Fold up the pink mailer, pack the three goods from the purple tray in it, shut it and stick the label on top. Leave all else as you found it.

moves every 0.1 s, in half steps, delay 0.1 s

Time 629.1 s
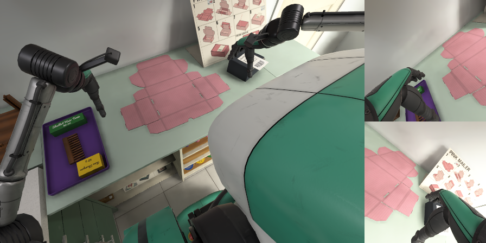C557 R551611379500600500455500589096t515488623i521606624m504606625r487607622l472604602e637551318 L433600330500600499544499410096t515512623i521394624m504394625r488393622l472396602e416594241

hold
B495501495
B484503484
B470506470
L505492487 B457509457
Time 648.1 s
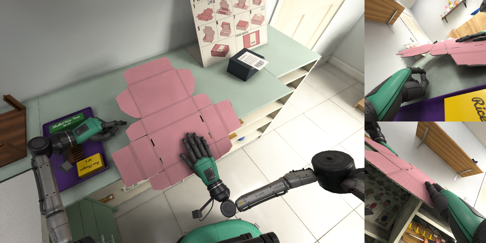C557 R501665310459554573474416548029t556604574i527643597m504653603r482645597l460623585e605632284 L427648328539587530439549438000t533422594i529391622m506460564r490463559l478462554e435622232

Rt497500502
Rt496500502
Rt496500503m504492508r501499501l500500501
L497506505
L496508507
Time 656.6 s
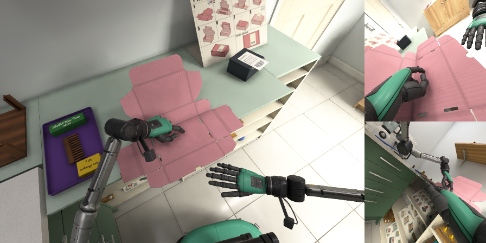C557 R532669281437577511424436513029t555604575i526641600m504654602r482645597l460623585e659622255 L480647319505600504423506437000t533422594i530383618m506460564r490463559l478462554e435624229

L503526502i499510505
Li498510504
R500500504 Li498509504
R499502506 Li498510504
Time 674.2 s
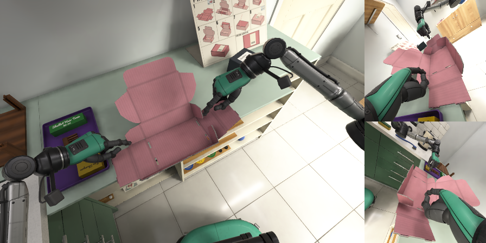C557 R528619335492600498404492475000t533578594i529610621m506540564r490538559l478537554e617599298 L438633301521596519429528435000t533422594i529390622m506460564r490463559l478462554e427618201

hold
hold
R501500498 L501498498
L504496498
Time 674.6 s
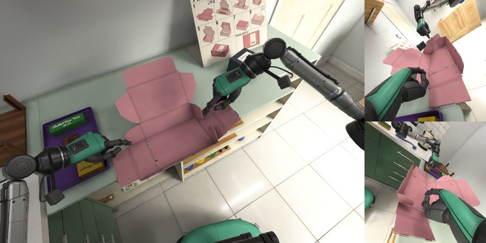C557 R527619335492600498404492475000t533578594i529610621m506540564r490538559l478537554e617599298 L438633301520596519429528435000t533422594i529390622m506460564r490463559l478462554e427617201

R503500499
L501500498
hold
hold
L500500500
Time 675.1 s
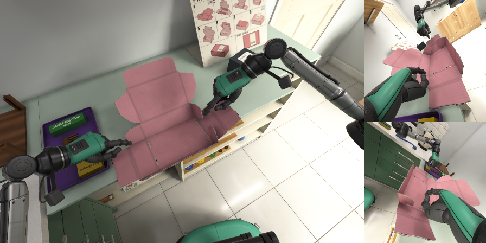C557 R528619335492600498404492475000t533578594i529610621m506540564r490538559l478537554e617599298 L439633300520596519429528435000t533422594i529390622m506460564r490463559l478462554e427618201

R503500499 L502500504 B499500501
R507500500500502500500 L505500508 B499500503
R513498501500504500500 L508498510500502500500 B499500506
R516498505500504500500 L512498514500504500500 B499499509
R519500507500504500500 L514500520502506501500 B499499512
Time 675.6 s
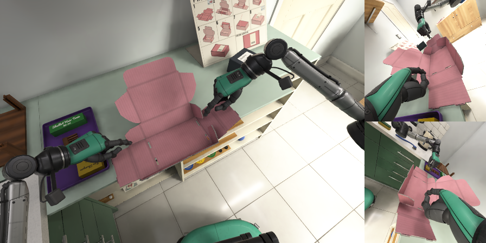C557 R528619335492600498404492475000t533578594i529610621m506540564r490538559l478537554e618599298 L439633300520596519429528435000t533422594i529390622m506460564r490463559l478462554e427617201

R525500505500506500500 L518500525502506501500 B499499514
R526500506500506500500 L521500527500506500500 B498499516
R529500506500506500500 L523498528500506500500 B497499517
R532500505500508500500 L524498531501506498500 B497499519
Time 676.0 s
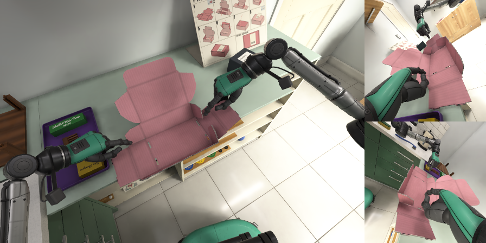C557 R528619335492600498404491475000t533578594i529610621m506540564r490538559l478537554e619600299 L439633300520596519429527435000t533422594i529390622m506460564r490463559l478462554e427617201

R535498507500508500500 L526498534501508498500 B498499521
R536500510500508500500 L527500537500508500500 B498499522
R538500511500508500500 L527500540500508500500 B497499522
R539500509500510500500 L529498538502510501500 B497499523
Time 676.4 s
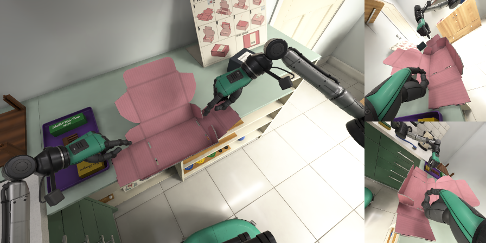C557 R528619335492600498404491475000t533578594i529610621m506540564r490538559l478537554e620600301 L438633300521596518430528434000t533422594i529390622m506460564r490463559l478462554e429619202

R540498508500510500500e532494489 L530496536502510501500 B497498523
R539498509500508500500e532492489 L530498536500508500500 B497498523
R538500511500508500500 L529500538500508500500 B497499523
R534502509498508499500 L527500537500508500500 B498499522
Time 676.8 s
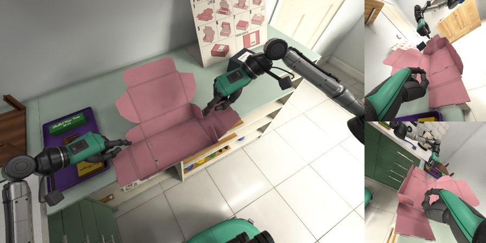C557 R528619335491600498404491474000t533578594i529610621m506540564r490538559l478537554e621599302 L439632300520596519429528435000t533422594i529390622m506460564r490463559l478462554e432620203

R533500508500508500500 L524500533502508501500 B498499520
R533498508500508500500 L525500532502508501500 B498499519
R529498506500506500500 L523500528500506500500 B498499518
R525498505500506500500 L520498526500506500500 B498499516
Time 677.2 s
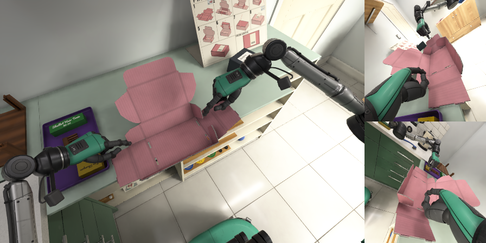C557 R527619335491600498404491474000t533578594i529610621m506540564r490538559l478537554e621599304 L438633300520596519430528435000t533422594i529390622m506460564r490463559l478462554e435620204

R522500506 L516498524 B498499514
R519500504500504500500 L514498520500504500500 B498499511
R516500505500504500500 L510500515 B499500509
R511500504 L508500510502502501500 B500500507
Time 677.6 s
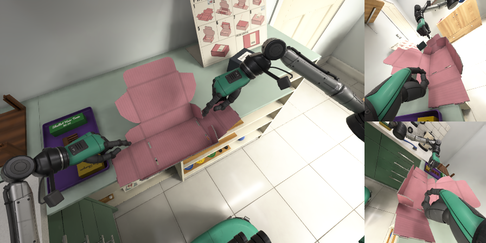C557 R527619335491600498404491474000t533578594i529610621m506540564r490538559l478537554e622599304 L438633300520596519430527434000t533422594i529390622m506460564r490463559l478462554e437620204

R504500500 L502500504
L501500503
R502498501500502500500 L502498501
hold
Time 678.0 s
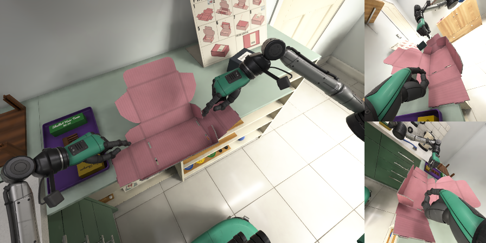C557 R527619335491600498404491474000t533578594i529610621m506540564r490538559l478537554e622599305 L438633300520596519430528434000t533422594i529390622m506460564r490463559l478462554e437620204

hold
hold
R449500476502502492500
R399500454502502485500
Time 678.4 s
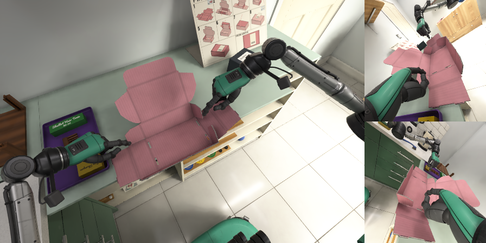C557 R520619332495600499403495475000t533578594i529610621m506540564r490538559l478537554e619599306 L438632300519596519430527434000t533422594i529390622m506460564r490463559l478462554e437620204

R389506448502502485500
R407516456502502489500
R432540466
R452564476e475520499
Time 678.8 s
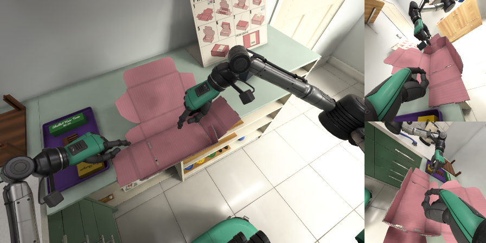C557 R502626322502600500403502476000t533578594i529610621m506540564r490538559l478537554e602600309 L438633300520596519430528434000t533422594i529390622m506460564r490463559l478462554e437620204

R468582483501502503500
R480588490
R491578495501500503500
R498562499
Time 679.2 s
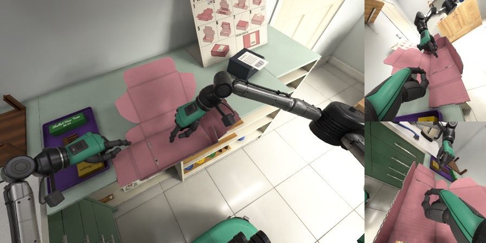C557 R499643321501600500403501476000t533578594i529610621m506540564r490538559l478537554e601607307 L438633300520596519430528434000t533422594i529390622m506460564r490463559l478462554e437620204

R500544500
R503532499i499499501
R501532498
R500528500i499498501
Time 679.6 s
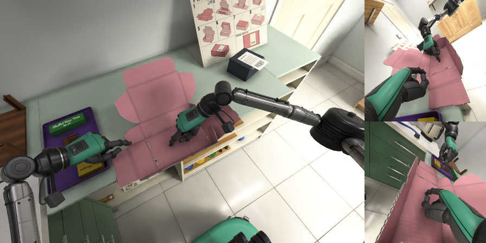C557 R499645321496600499403496477000t533578594i529615619m506540564r490538559l478537554e603610306 L439632299519596520430528434000t533422594i529390622m506460564r490463559l478462554e437620204

R506526506i499495502
R514524511
R519522516
R522518518i497490505
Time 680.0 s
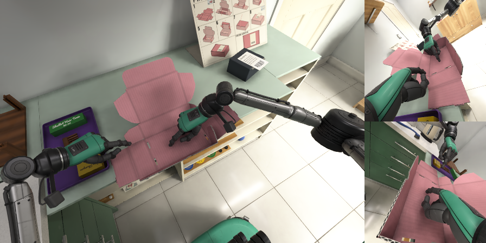C557 R500647322496600499403495476000t533578594i532621615m506540564r490538559l478537554e604610306 L438633299520596520430528434000t533422594i529390622m506460564r490463559l478462554e437620204

R524516519i496487507
R524516519i495484508
R519514516i495482509
Ri494479510
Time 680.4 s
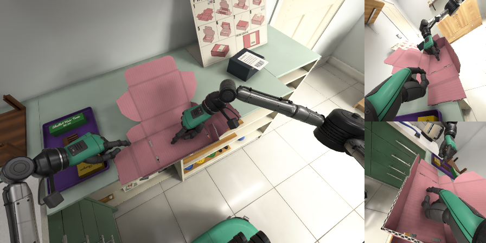C557 R504647325496600499403496476000t533578594i532624614m506540564r490538559l478537554e606610306 L438632299520596520430528434000t533422594i529390622m506460564r490463559l478462554e437620204

Ri494478510
Ri494477510
Ri495476510
Ri495475510
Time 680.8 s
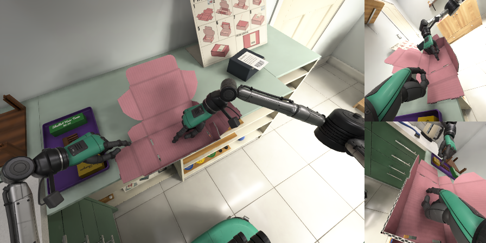C557 R503646325496600499403496476000t533578594i530621616m506540564r490538559l478537554e606610306 L438632299520596520430528434000t533422594i529390622m506460564r490463559l478462554e437620204

Ri495473510
Ri495471510
Ri495471509
R507522504i496470508 L480508518502498497500
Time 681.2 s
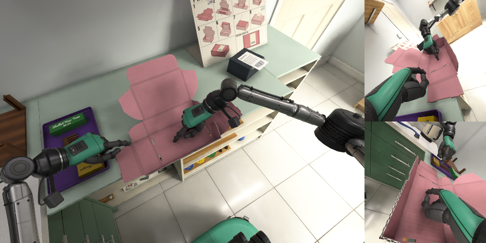C557 R503646325495600499403495476000t533578594i528616619m506540564r490538559l478537554e606610306 L438633300520596520430528434000t533422594i529390622m506460564r490463559l478462554e437620204

R503526502i496469508 L452516541505494491500
R503528502i496469507 L450524556507498488500
R503532502i496468506 L465528563509504489500
R503532502i496468506 L477530566511508490500
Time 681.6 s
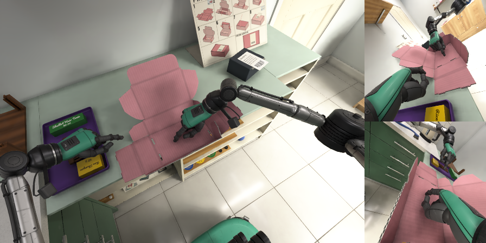C557 R502645324494600498403493476000t533578594i528611621m506540564r490538559l478537554e606610306 L428637311528592526433538437000t533422594i529390622m506460564r490463559l478462554e440616216

R505534503i497469505 L492532556511504490500
Ri497470505 L510538538510496492500
L521542527506496494500
L528542519505502496500
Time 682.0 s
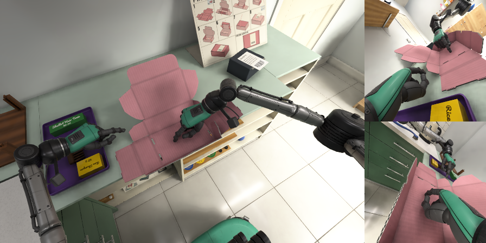C557 R501645324493600498403493477000t533578594i528609621m506540564r490538559l478537554e605610306 L430644318533589531435545439000t533422594i529390622m506460564r490463559l478462554e444614225

L533528503502504501500
Ri497471505 L534506478496504507500
L535480461488500512500
L542460460486492515500
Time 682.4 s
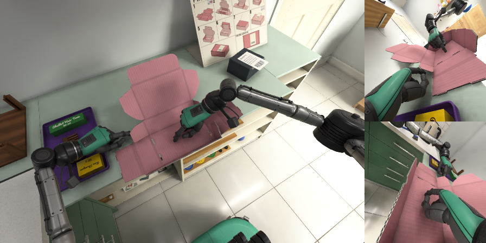C557 R501645324493600498403493477000t533578594i529609621m506540564r490538559l478537554e606610306 L439644313528592527432539437000t533422594i528391622m506460564r490463559l478462554e444622217

L554456472484482516500i501499499e476514439
L568464487481474516500
L575476503479468515500
Ri497472505 L575488515479462515500
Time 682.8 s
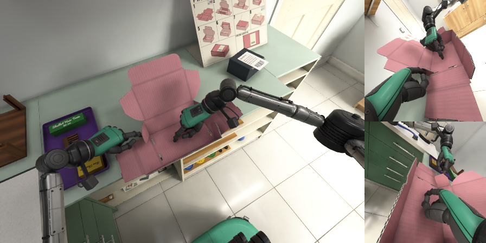C557 R501645324493600498403493477000t533578594i528609621m506540564r490538559l478537554e605610306 L453638310511598516444520420000t533422594i529391622m506460564r490463559l478462554e440623207

L564500529482460510500
L546518539487462506500i501498499
Ri497472506 L516514524497484501500
Ri497473506 L478490482508520495500
